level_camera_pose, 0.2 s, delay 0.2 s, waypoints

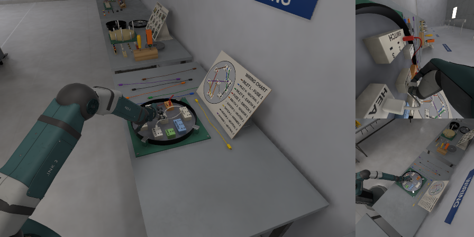R -73 703 850, 61 73 31, -27 -17 95, 0, tips 12 37 123, 16 60 126, 6 44 67. Base. Camera 766, 0 65 76, 100 0 0
R482676462561573531473483595000t500500500i500500500m500500500 B500500500

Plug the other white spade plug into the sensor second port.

R482670463563575523466500594009t503494501i500504499m500500503
